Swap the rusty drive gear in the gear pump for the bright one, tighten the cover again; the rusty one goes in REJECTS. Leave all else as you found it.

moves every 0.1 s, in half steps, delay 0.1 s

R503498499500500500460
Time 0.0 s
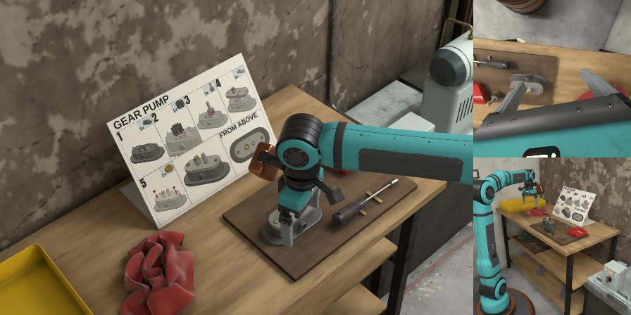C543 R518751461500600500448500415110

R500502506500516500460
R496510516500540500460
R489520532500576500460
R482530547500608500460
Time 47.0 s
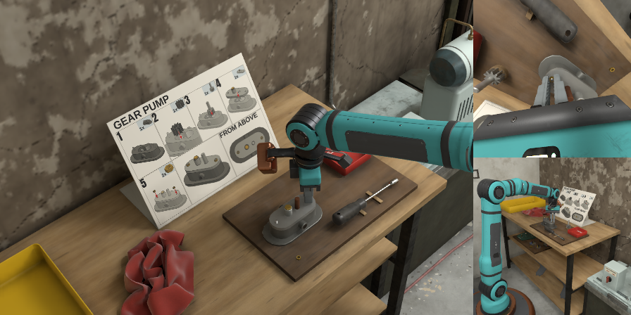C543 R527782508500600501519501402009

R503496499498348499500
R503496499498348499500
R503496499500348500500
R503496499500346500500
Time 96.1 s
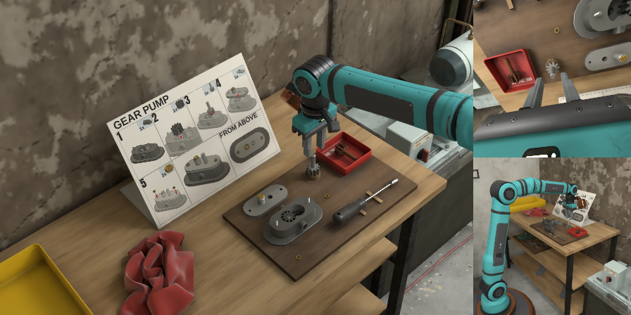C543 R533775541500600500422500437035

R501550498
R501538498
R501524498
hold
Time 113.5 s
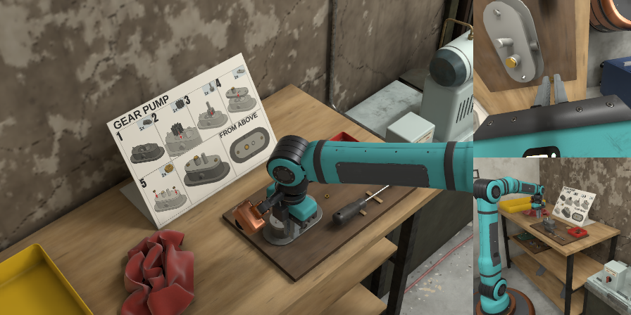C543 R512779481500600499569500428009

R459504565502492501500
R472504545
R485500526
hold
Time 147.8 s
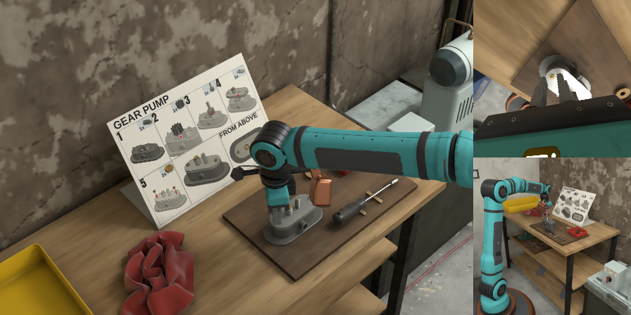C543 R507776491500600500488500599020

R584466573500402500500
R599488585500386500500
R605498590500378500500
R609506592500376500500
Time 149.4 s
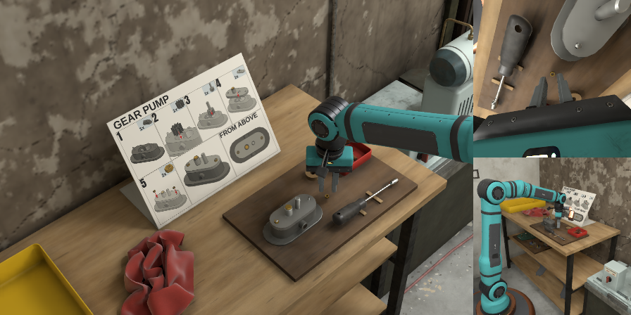C543 R540788520500600500400500510020

R501530498
R501540498
R500536500
hold
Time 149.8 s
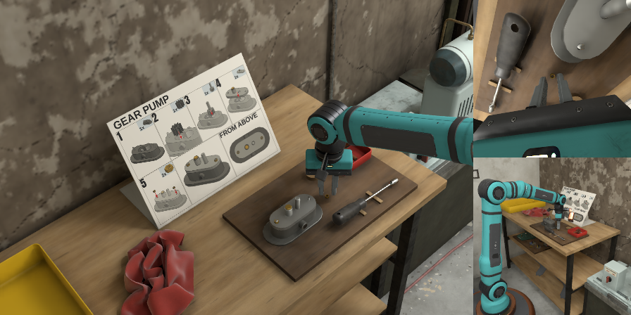C543 R540792520500600500400501510020

R503510499
hold
hold
hold
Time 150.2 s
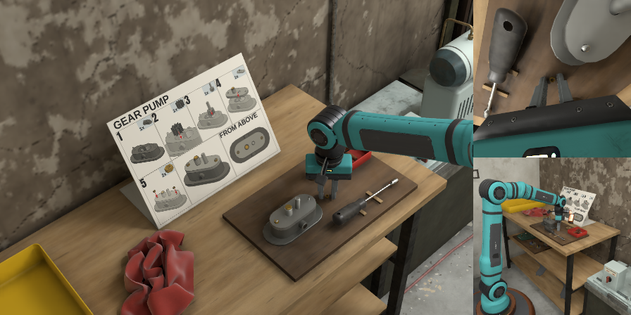C543 R540795520500600500400500510020

R501498498500500500480
hold
hold
hold
R500494500500498500500
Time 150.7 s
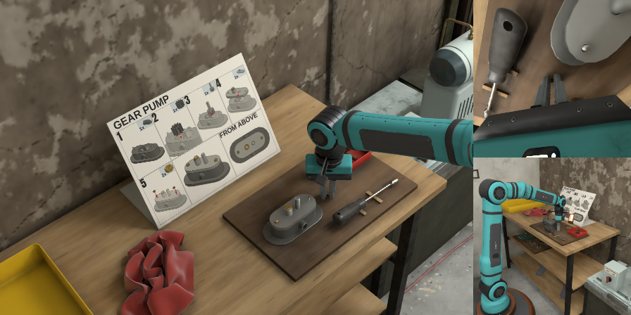C543 R540795520501600500400501510009

R500478500500480500500
R501456498499456502500
R500428496501424503500
R497410492499398502500
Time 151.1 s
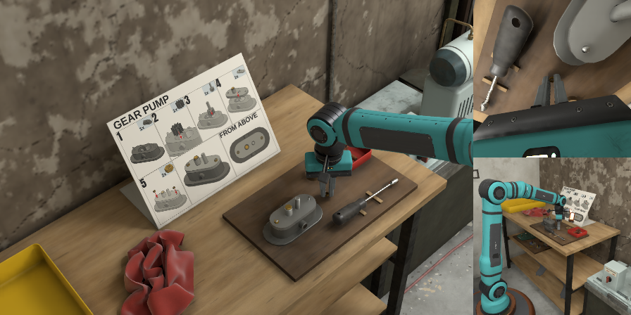C543 R540790520500600500400500492009

R483414480502378501500
R465432464500370500500
R448464448500372500500
R441486438500382500500
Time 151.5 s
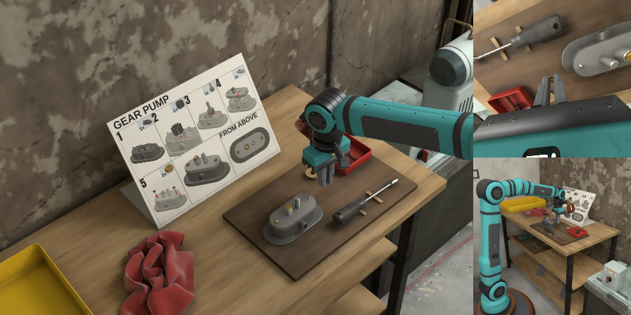C543 R536779516500600500427500432009

R446502443500402500500
R455506453499426502500
R472504469499454502500
hold
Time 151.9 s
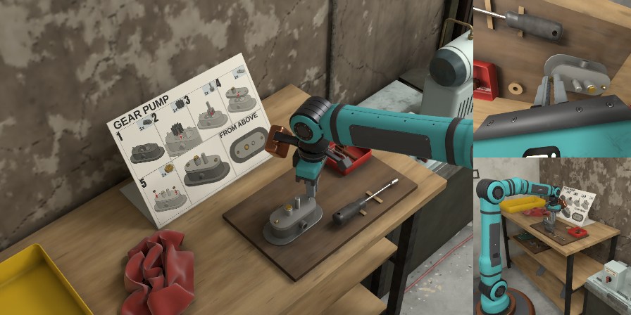C543 R528779509500600501465501406009

hold
hold
hold
R500502500500462500500
R500504500500420500500
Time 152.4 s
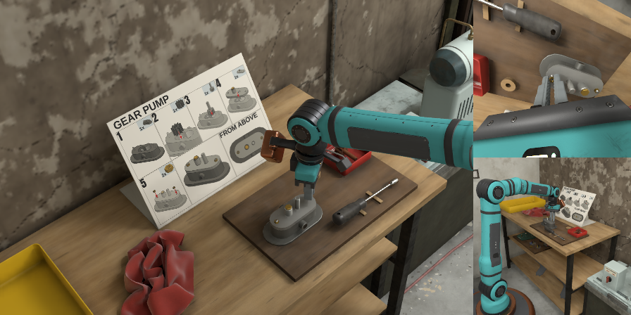C543 R527779508500600500469500405009

R500506500500380500500
R500504500500362500500
R501502498500352500500
R503502499500348500500
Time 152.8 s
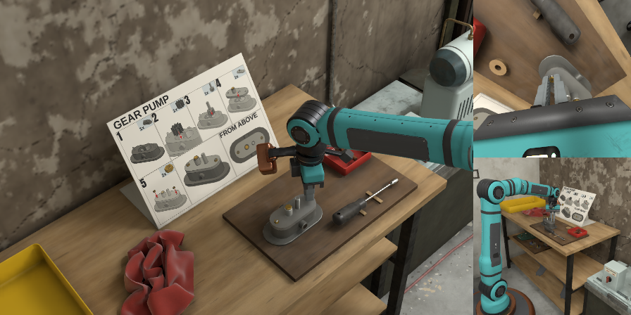C543 R527781508500600500528500404009

R503500499498346499500
R503500499498348499500
R500500500498380499500
R501500498500426500500
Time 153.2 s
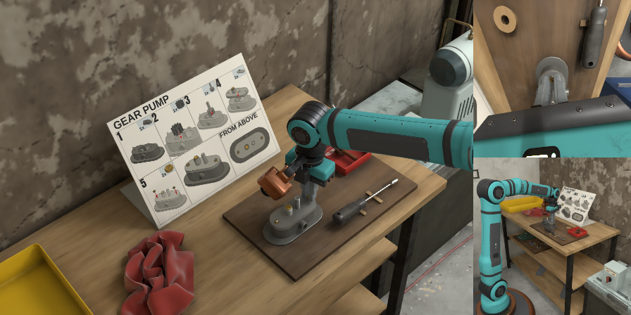C543 R527781508500600500590500456009

R501500498
R503502499
hold
hold
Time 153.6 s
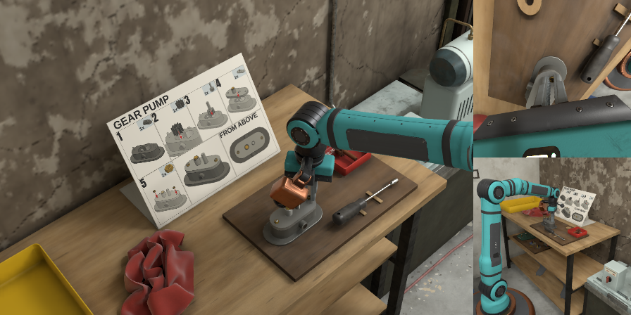C543 R527782508500600500597500477009

R503500499500546500500
R503500499500592500500
R503500499500632500500
R503500499500648500500
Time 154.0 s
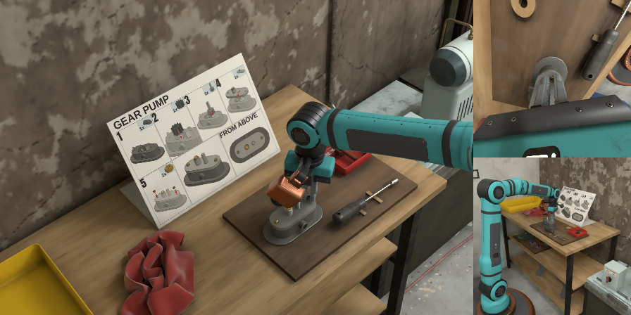C543 R527782508500600500588500453009

R503500499500654500500
R503500499501654498500
R503500499501656498500
R503500499501654498500
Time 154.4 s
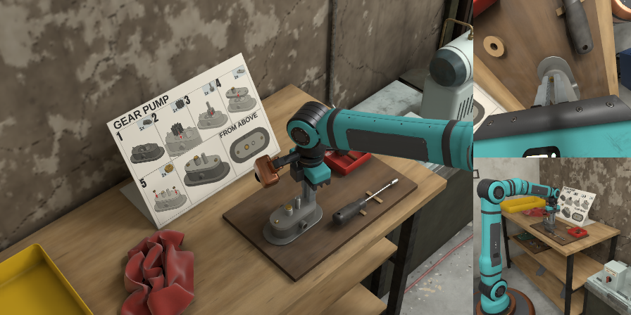C543 R527782508500600500526500403009

R503500499501656498500
R503500499500656500500
R503500499501656498500
R503500499501654498500
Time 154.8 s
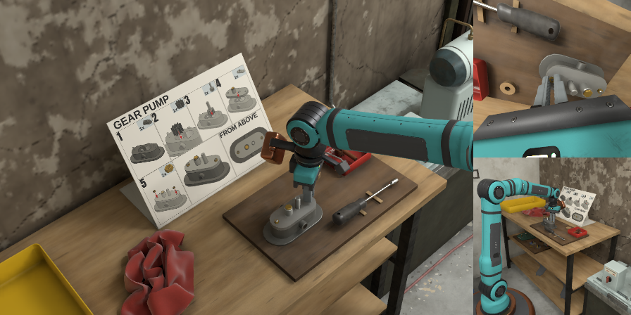C543 R527782508500600499446499416009

R503500499501654498500
R501500498501654498500
R501500498501656498500
R501500498501656498500
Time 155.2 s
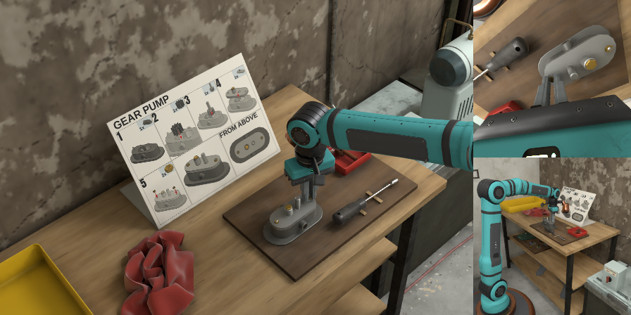C543 R527782508500600500401500483009

R501500498501656498500
R501498498500654500500
R501498498500654500500
R501498498500654500500
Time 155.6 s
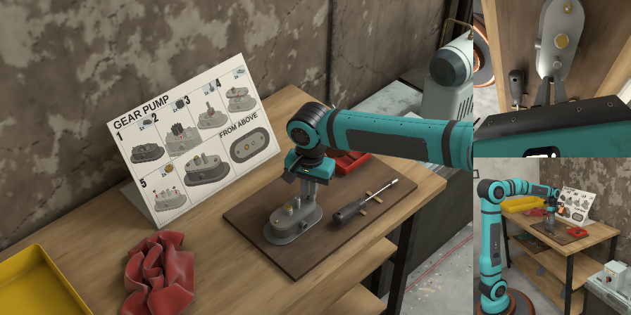C543 R527782508500600500421500562009

R501498498500654500500
R501498498500646500500
R501498498500608500500
hold
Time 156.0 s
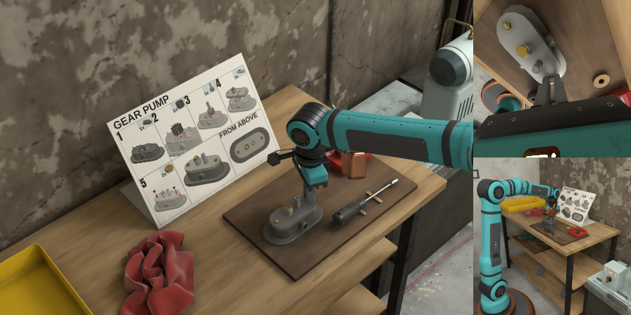C543 R527782508500600501491500600009

hold
hold
R501498498499502502500
hold
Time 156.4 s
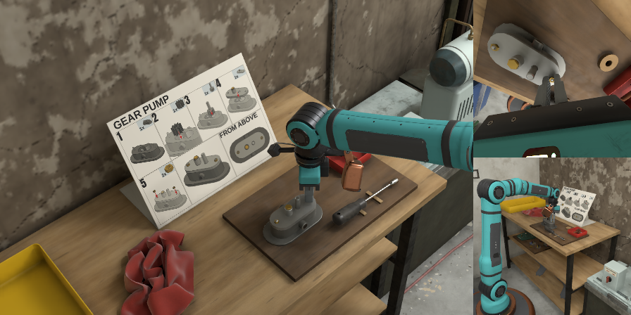C543 R527782508501600500509500600009

hold
hold
R501498498500500500515
R501498498500500500507
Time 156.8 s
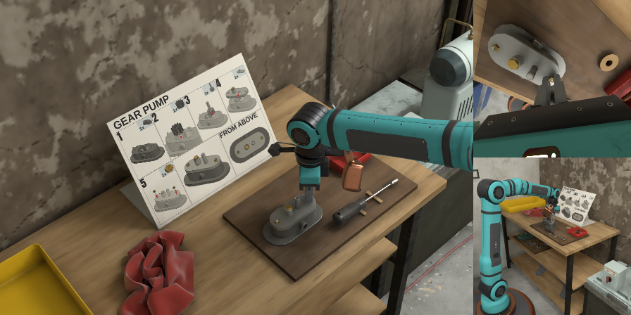C543 R527782508500600500509500600010

hold
hold
R503498499500474500500
R502498501500430500500
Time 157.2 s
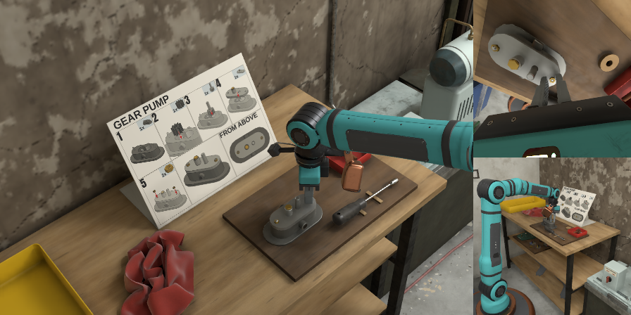C543 R527782508500600500508500600016

R500498500500386500500
R500498500500360500500
R501498498500350500500
R501498498500348500500
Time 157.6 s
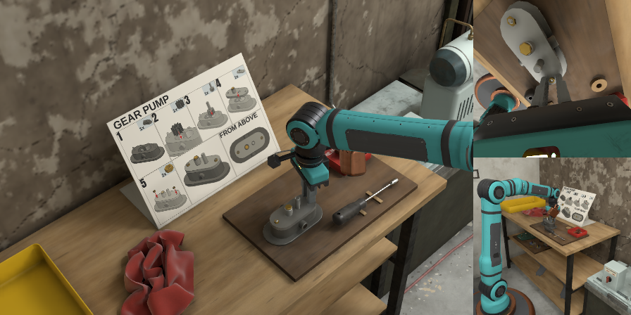C543 R527782508500600500445500584016

R503498499500346500500
R503498499499346502500
R503496499499346502500
R501496498499346502500
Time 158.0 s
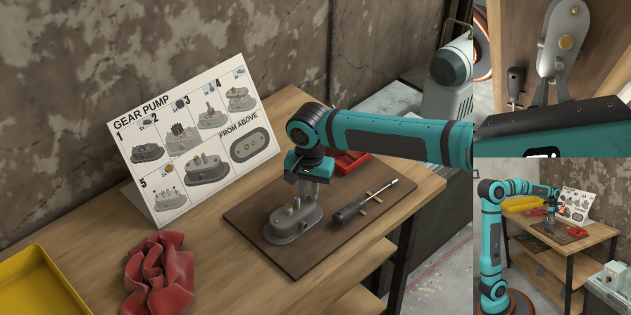C543 R527782508500600499401500516016

R501496498502346501500
R501498498502346501500
R503498499501348503500
R503498499499348502500
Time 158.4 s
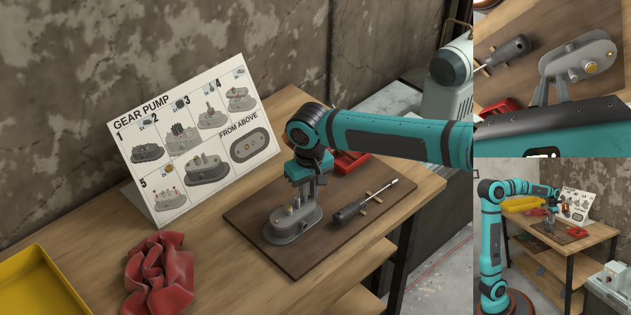C543 R527782508501600500422500438016

R503498499499348502500
R501498498500346500500
R501498498500346500500
R501496498500346500500
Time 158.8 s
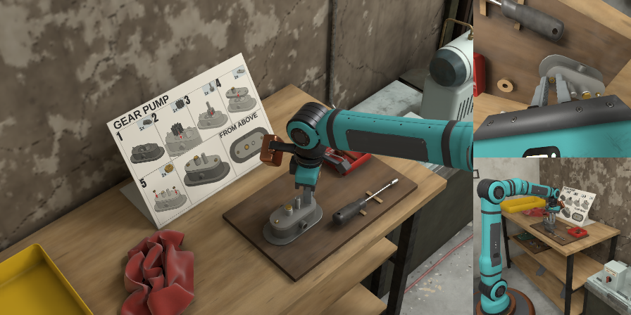C543 R527782508500600500493500400016

R502496501500346500500
R502496501499346502500
R502498501500346500500
R501498498498346499500
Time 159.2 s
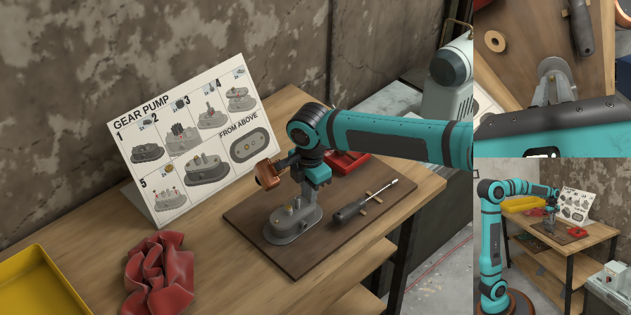C543 R527782508500600500569500428016

R501498498500346500500
R501498498498346499500
R503498499500346500500
R503498499500364500500
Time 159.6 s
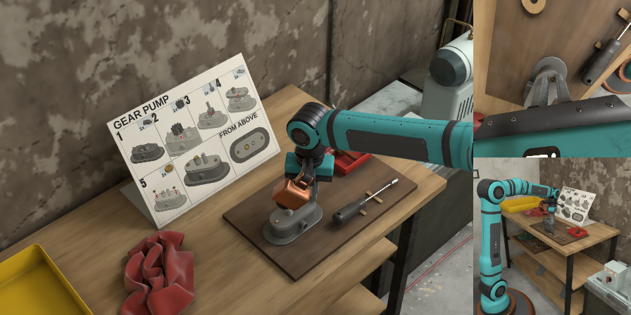C543 R527782508500600500600500502016

R501498498500406500500
hold
hold
hold
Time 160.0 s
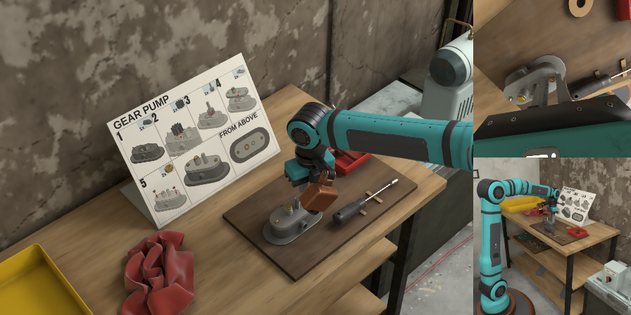C543 R527782508500600500591500542016

hold
R503496499500500500484
hold
hold
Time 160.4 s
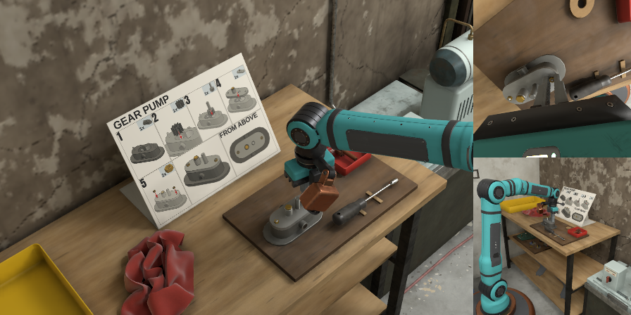C543 R527782508500600500591500542009

hold
R503496499500504500500
R501496498500538500500
R501498498500584500500
R501498498500624500500
R501498498500644500500
